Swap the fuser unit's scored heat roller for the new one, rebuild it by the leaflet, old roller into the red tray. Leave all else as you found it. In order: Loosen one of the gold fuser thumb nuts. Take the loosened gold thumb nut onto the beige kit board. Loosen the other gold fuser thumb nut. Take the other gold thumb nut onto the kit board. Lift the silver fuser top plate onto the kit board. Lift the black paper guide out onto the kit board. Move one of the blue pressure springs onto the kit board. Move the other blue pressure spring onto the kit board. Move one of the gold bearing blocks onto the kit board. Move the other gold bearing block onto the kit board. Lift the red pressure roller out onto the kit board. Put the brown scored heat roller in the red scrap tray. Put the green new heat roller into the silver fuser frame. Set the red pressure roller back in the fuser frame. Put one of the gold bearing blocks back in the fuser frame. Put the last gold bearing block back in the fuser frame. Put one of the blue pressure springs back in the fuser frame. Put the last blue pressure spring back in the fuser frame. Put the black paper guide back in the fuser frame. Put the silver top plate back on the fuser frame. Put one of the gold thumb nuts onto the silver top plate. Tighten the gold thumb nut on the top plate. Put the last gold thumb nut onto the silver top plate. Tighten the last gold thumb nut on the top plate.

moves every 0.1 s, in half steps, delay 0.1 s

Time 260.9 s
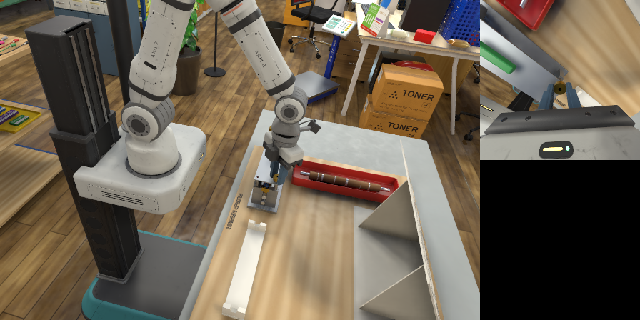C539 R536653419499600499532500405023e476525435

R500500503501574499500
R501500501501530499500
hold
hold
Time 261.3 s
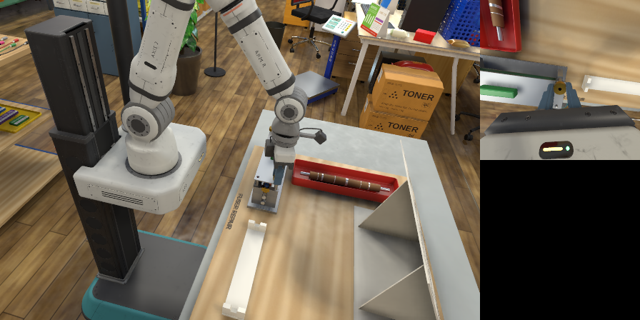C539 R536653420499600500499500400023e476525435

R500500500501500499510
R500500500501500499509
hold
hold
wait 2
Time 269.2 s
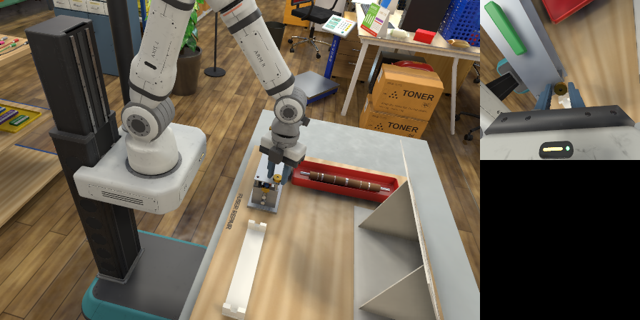C539 R536653420500600500592500460032e476525435

R500500500500382500500
R500498500500382500500
R500500500497384500500
R500500500497384500500
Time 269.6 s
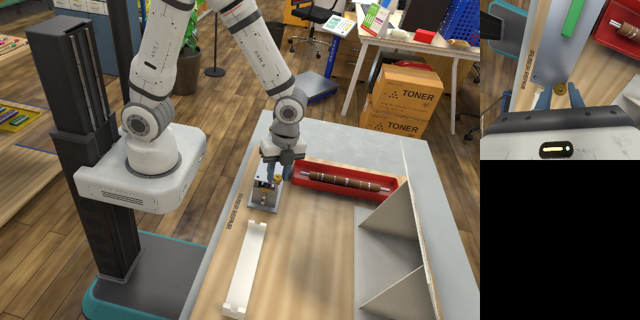C539 R536653420500600500591500542032e476525435

R500500500500382500500
R500500500500384500500
R500500500500384500500
R500498500497382500500
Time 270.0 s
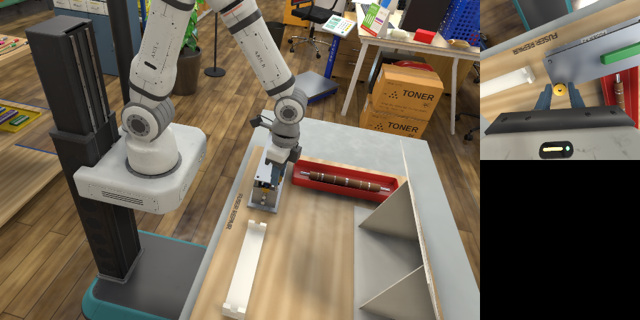C539 R536653420500600500539500592032e476525435

R500498500497382500500
R500500500500384500500
R500500500500384500500
R499500499499384499500
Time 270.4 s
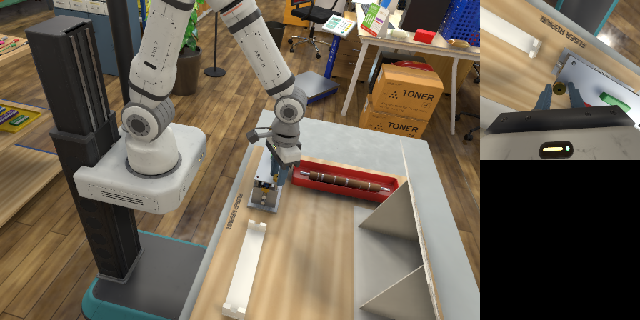C539 R536653420500600500456500590032e476525435

R500500500497382500500
R499500501499382501500
R500500500499384501500
R500500500499384499500
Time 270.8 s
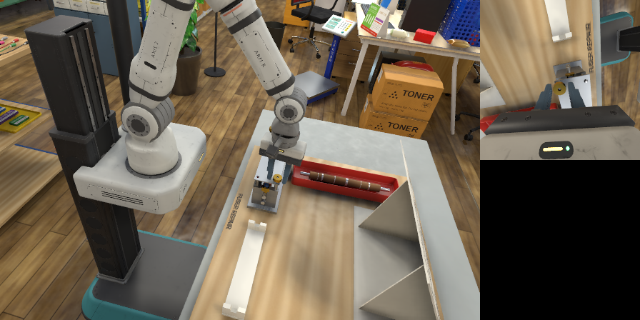C539 R536653420500600500404500527032e476525435

R500498500499384499500
R500500500500384500500
R500500500500408500483
R500500500500452500500
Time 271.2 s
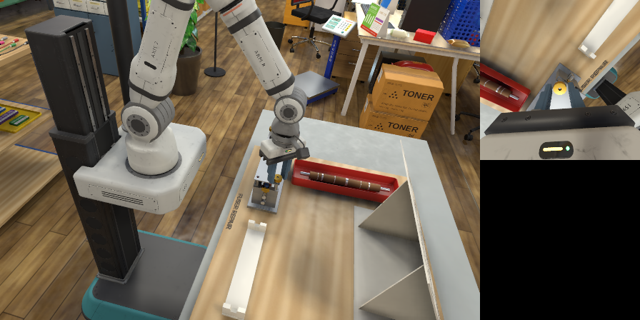C539 R536653420500600500416500446032e476525435

hold
hold
hold
hold
R500500500500526500500
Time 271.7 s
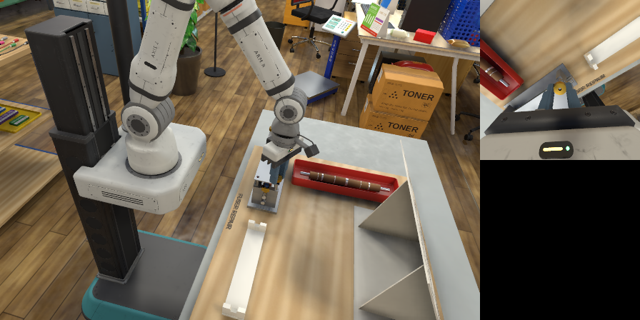C539 R536653420500600500429500430023e476525435

R500500500500570500500
R500500500500604500500
R500500500500616500500
R499500499501616499500
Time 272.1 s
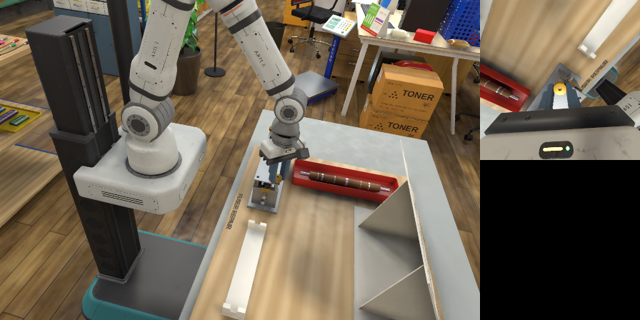C539 R536653420500600500403500476023e476525435

R499500499501616499500
R499500499503618500500
R499500499503618500500
R497500500501618499500
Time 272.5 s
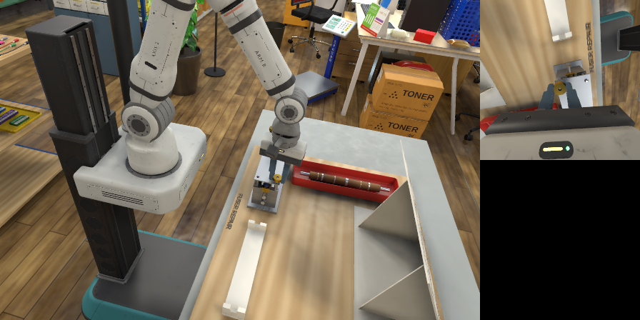C539 R537653420500600500412500547023e476525435

R497500500500616500500
R497500500501616501500
R497500500503618500500
R496500502503618500500
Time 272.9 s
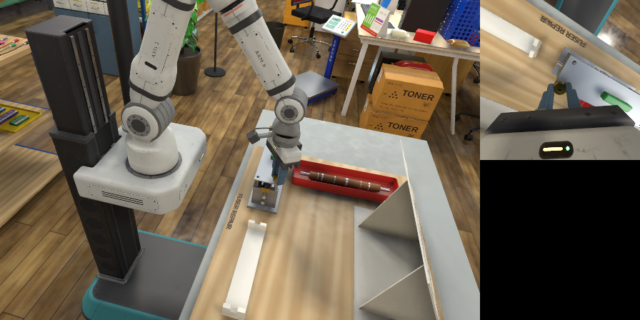C539 R537653420500600499487501599023e476525435

R496500502503616500500
R496500502503616500500
R496500502503618500500
R497500503503618500500
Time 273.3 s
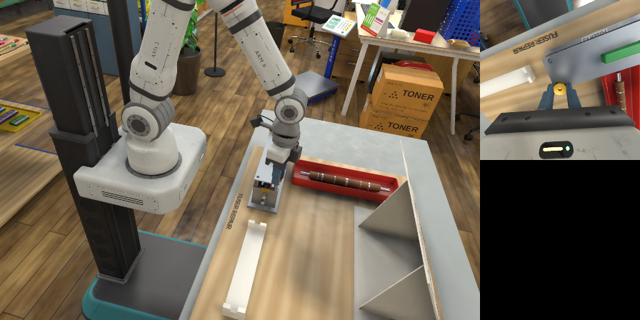C539 R537653419500600499558501582023e476525435

R497500503503616500500
R497500503504616498500
R497500503504618498500
R499500504503618500500
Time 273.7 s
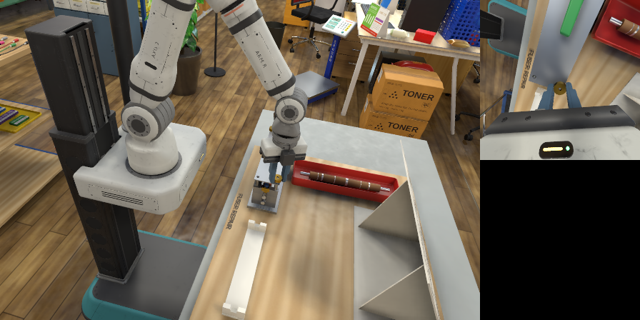C539 R536653419500600499600500500023e476525435

R499500504501616499500
R499500504501616499500
R500500503501618499500
R500500503501618499500
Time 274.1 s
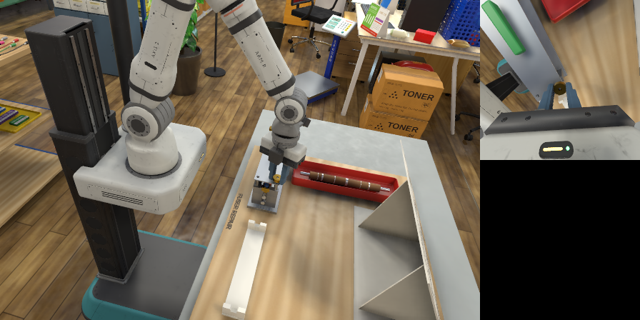C539 R536653419499600499567500425023e476525435

R500500503501616499500
R500500503501592499500
R500500503501548499500
hold
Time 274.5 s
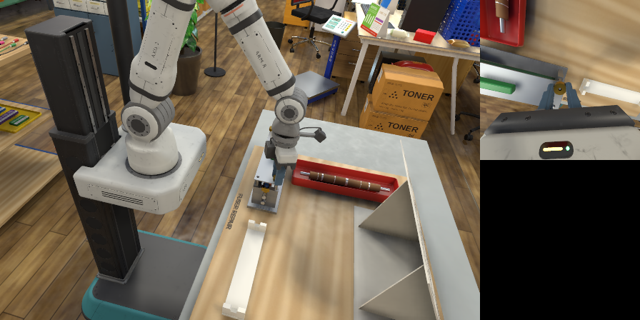C539 R536653420499600499501499400023e476525435

hold
R501500501501498499510
R501500501501498499509
hold
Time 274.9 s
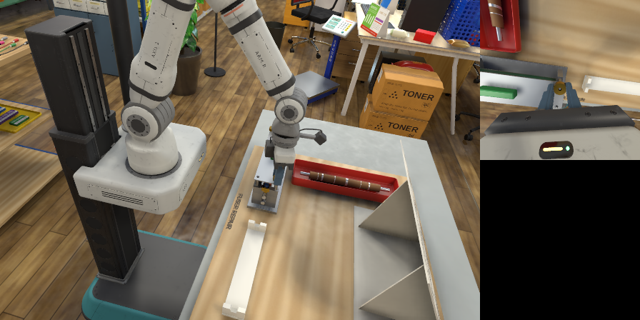C539 R536653420499600499499499400023e476525435

hold
R500498500500492500500
R499498499500454500500
R499500499500410500500
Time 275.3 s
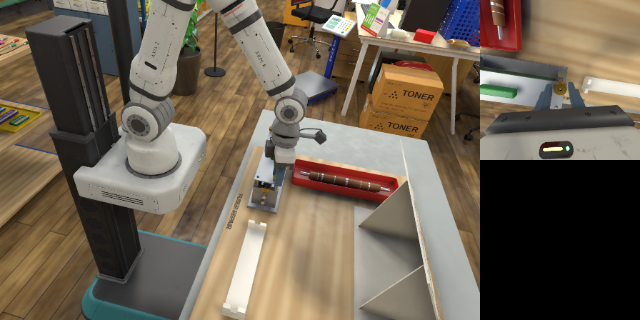C539 R536653420500600500512500401032e476525435

R500500500500388500500
R500500500500384500500
R500500500499384499500
R500500500499382499500
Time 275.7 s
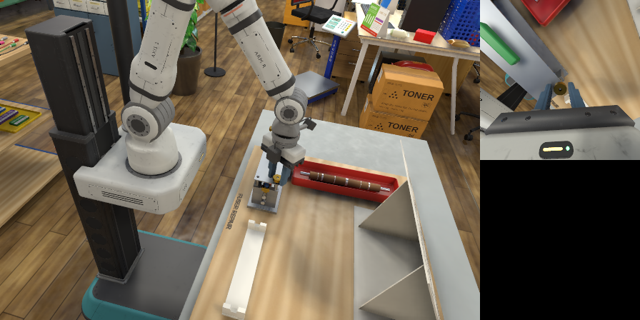C539 R536653420500600500581500441032e476525435

R500498500499382501500
R500500500499384501500
R500500500500384500500
R499500501500382500500
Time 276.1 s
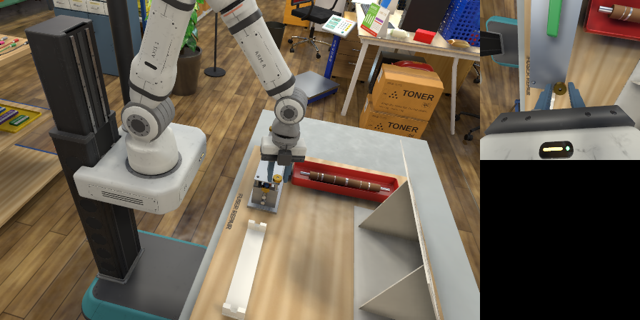C539 R536653420500600500598500522032e476525435

R500500500500382500500
R500500500497384500500
R500500500497384500500
R499498501500384500500
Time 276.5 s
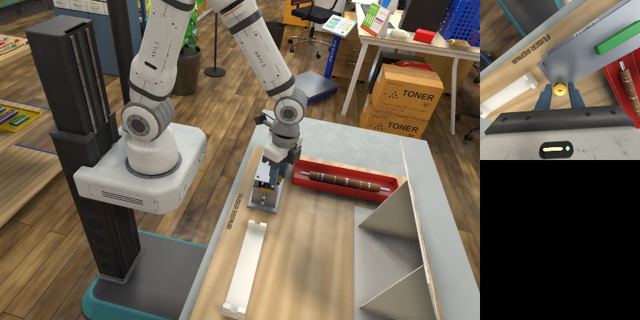C539 R536653420500600500548500588032e476525435

R500500500500384500500
R500500497499382501500
R500500500497382500500
R500500500499384499500
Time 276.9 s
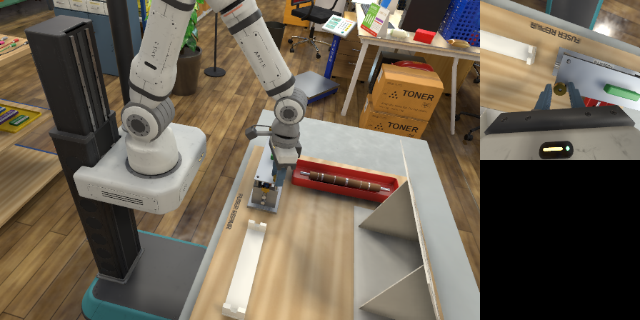C539 R536653420500600500476500597032e476525435

R500500500500384500500
R500498500499384501500
R500500500497382500500
R500500500499382499500
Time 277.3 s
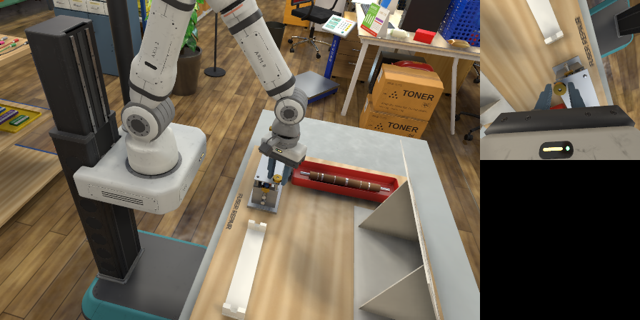C539 R536653420500600500407500537032e476525435

R500500500500384500500
R500498500500384500500
R500500500499384501500
R497500500499390499483
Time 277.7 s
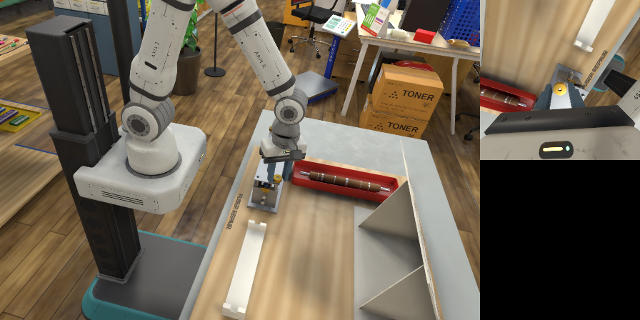C539 R536653420500600500406500465032e476525435

R500500500499430499500
R500498500500474500500
hold
R500498500500508500500
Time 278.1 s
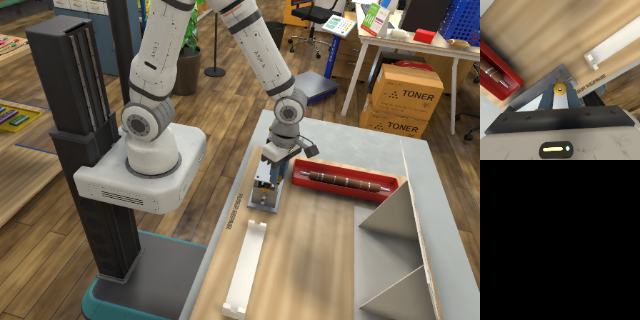C539 R536653420500600500429500430023e476525435

R500498500500546500500
R500500500500590500500
R499500499500612500500
R499500499503616500500
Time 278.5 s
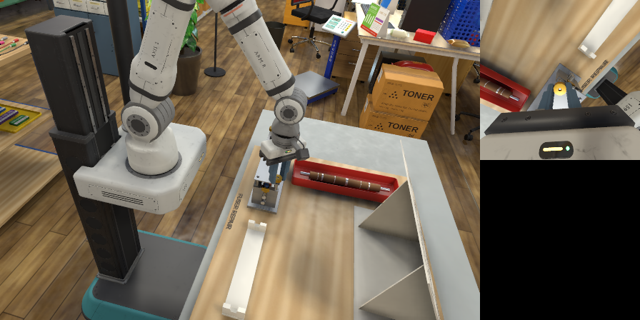C539 R536653420500600500403500476023e476525435

R499500499503616500500
R499500499501618499500
R499500499500618500500
R499500499501618501500
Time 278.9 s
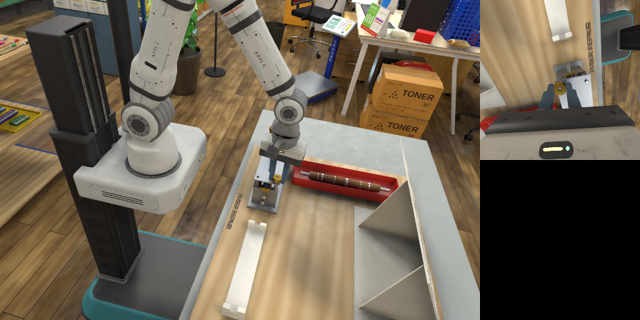C539 R536653420500600500412500548023e476525435

R497500500501616501500
R497500500503616500500
R497500500503616500500
R497500500503618500500
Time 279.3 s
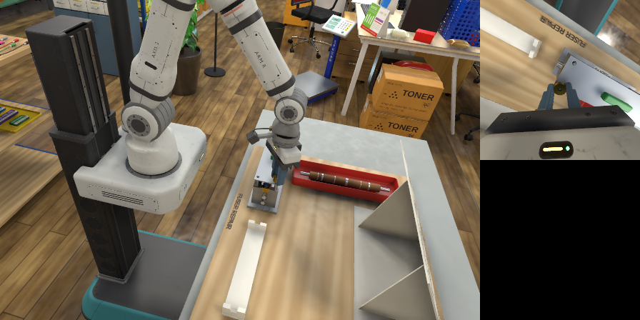C539 R537653420500600500487500599023e476525435

R497500500501618501500
R497500500503618500500
R497500500503616500500
R497500500503616500500
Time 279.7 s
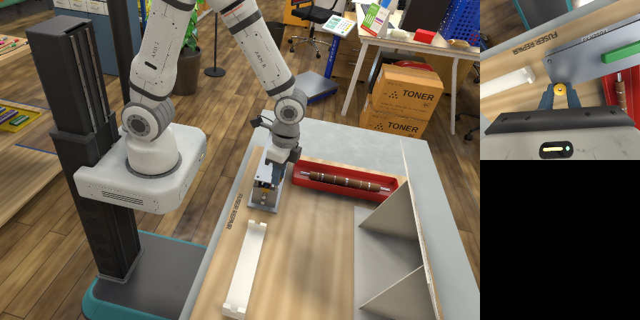C539 R537653420500600499566500575023e476525435

R499500501503616500500
R499498501503618500500
R499498501503618500500
R499500501501618499500
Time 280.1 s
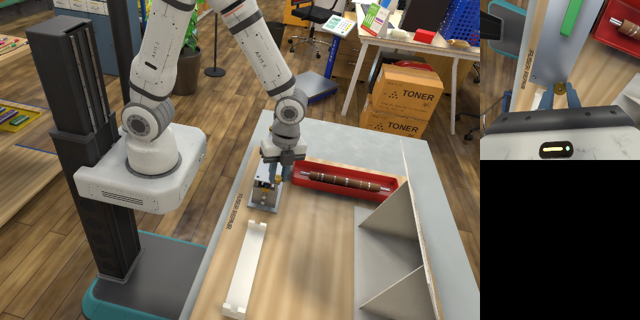C539 R536654419500600500600500500023e476525435

R499500501501616499500
R499500501501616499500
R499500501501616499500
R499498501501618499500
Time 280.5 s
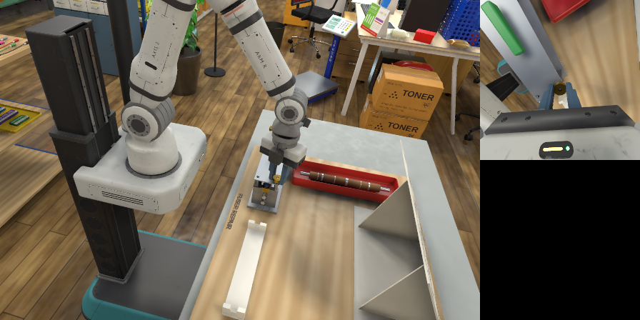C539 R536654420499600499574500433023e476525435

R499498501501618499500
R499498501501610499500
R500498500501570499500
hold
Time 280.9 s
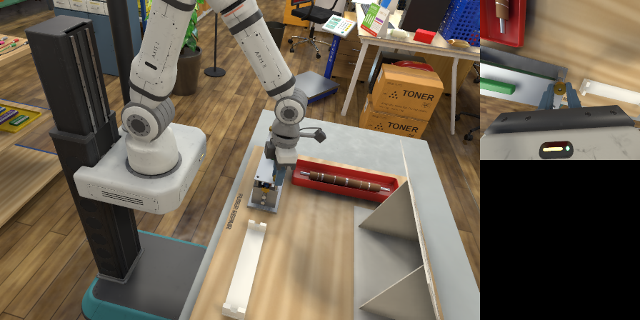C539 R536654420500600500501500400023e476525435

R500498500501504499500
hold
R500498500501500499510
R500498500500500500509
hold
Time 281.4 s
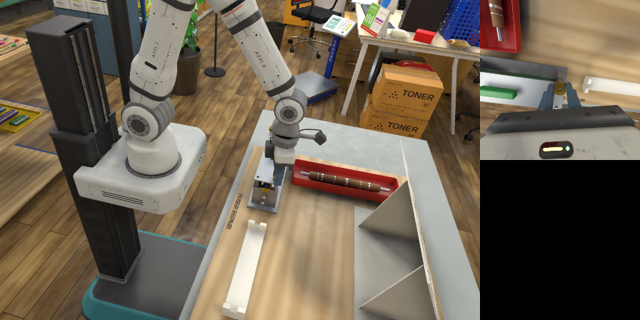C539 R536654420500600500499500400027e476525435

hold
R500500500501492499500
R499500501500452500500
R499500501500410500500
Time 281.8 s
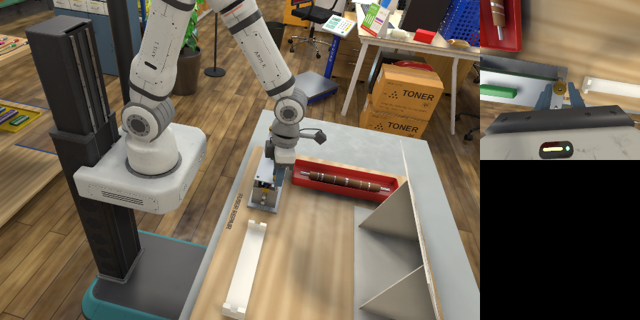C539 R536653420500600500513500401032e476525435

R500500500500386500500
R500500500500382500500
R500500500497382500500
R500500500497382500500
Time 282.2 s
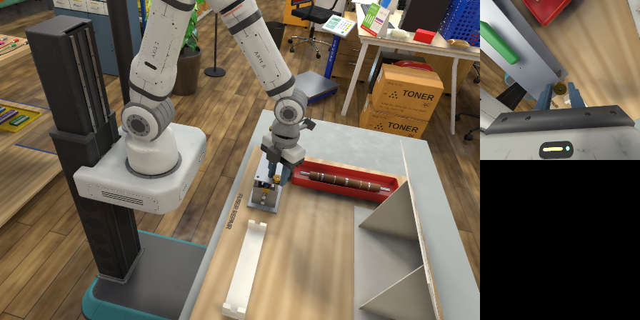C539 R536653420500600500575500434032e476525435

R500500500500382500500
R499500499500382500500
R500500500500382500500
R500500500497382500500
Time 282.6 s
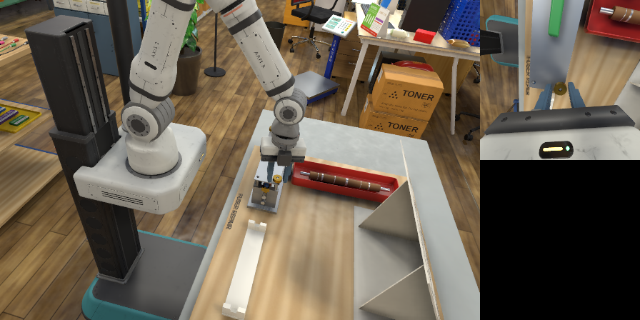C539 R536654420500600500599500514032e476525435

R500500500497382500500
R500500500499382501500
R500498500500382500500
R500500500500382500500
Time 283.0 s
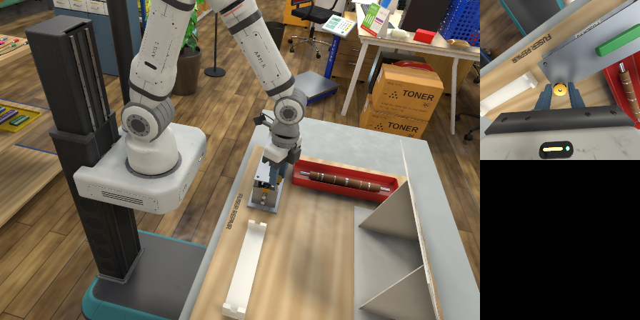C539 R536654420500600500546500589032e476525435

R499500501500380500500
R499500501497380500500
R500500500497382500500
R500498500499382501500
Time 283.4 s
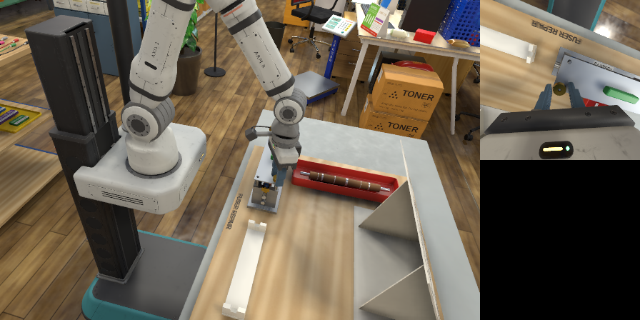C539 R536654420500600500472500596032e476525435

R500500500500382500500
R500500500500382500500
R499500499499382499500
R500498500499390499483
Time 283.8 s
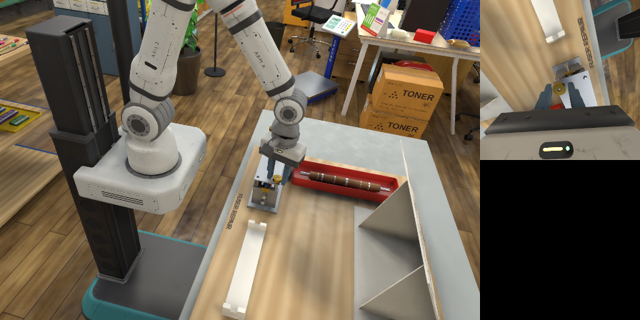C539 R536654420500600500405500532032e476525435

R500500500499430499500
R500500500499472501500
hold
R499500499500508500500
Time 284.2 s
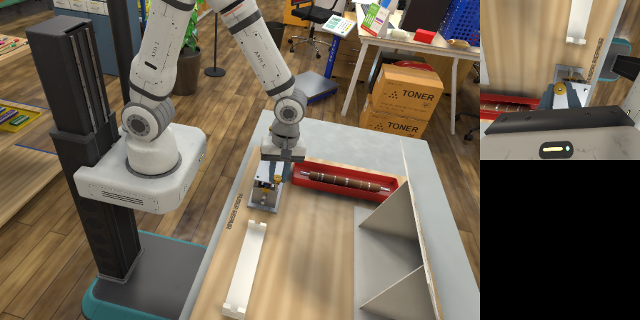C539 R536653420500600500400500501023e476525435

R499500499500544500500
R499500499500584500500
R497500500503606500500
R497500500503612500500
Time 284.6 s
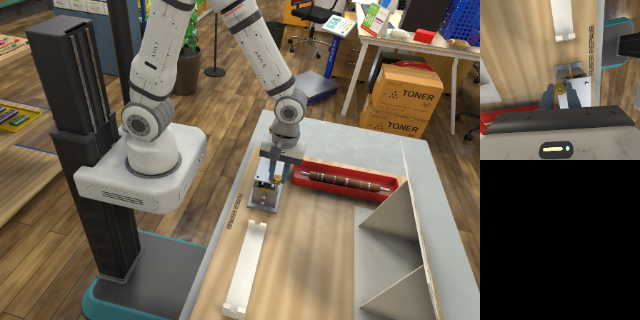C539 R536653420500600500412500548023e476525435

R497500500503612500500
R497500500501612501500
R497500500501612501500
R497500500501612501500
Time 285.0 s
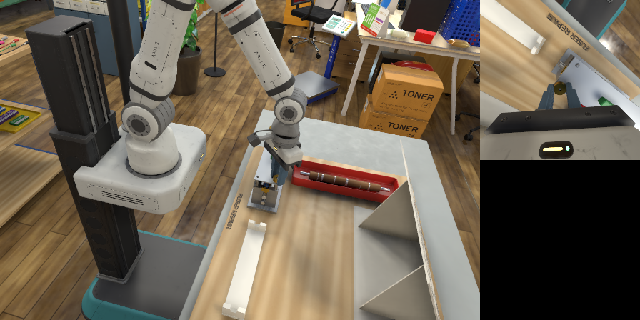C539 R537653420500600500473501596023e476525435

R497500500503612500500
R497500500503610500500
R497500500503610500500
R497500500503608500500
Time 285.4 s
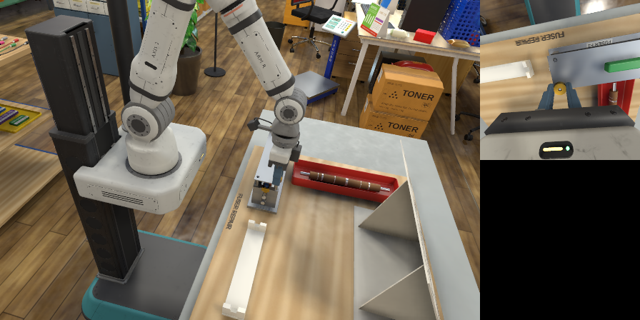C539 R537654420500600499550501587023e476525435

R497500500503590500500
R499500501503568500500
R499500501503558500500
R499500501501556499500
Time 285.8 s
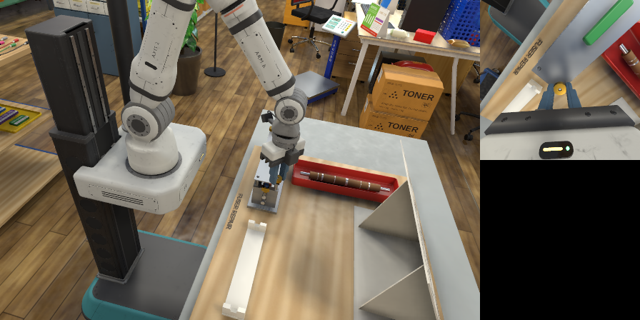C539 R536654420500600500587500548023e476525435

R499500501501554499500
R499500501501554499500
R499500501501554499500
R499500501501554499500
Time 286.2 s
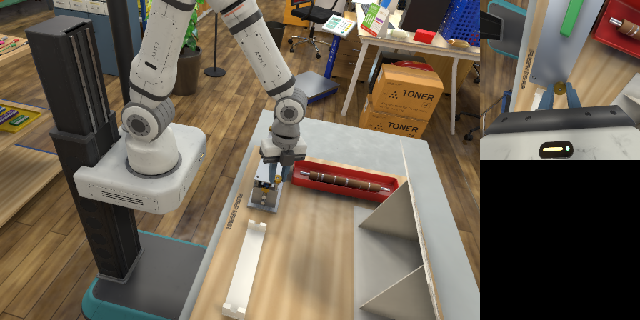C539 R536654420500600499599500512023e476525435

R499500501501556499500
R499500501501554499500
R499500501501542499500
R499500501501528499500
